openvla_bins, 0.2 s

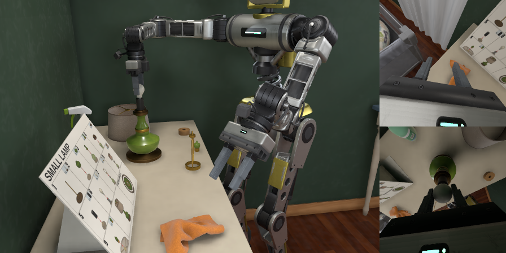R -198 -140 1242, 3 94 34, 20 -34 92, 41. L 76 113 690, -52 84 -14, -62 -26 74, 50. Base. Camera 570, -2 -94 -34

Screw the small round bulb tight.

128 128 128 131 207 158 82 128 128 128 128 128 128 117 128 128 128
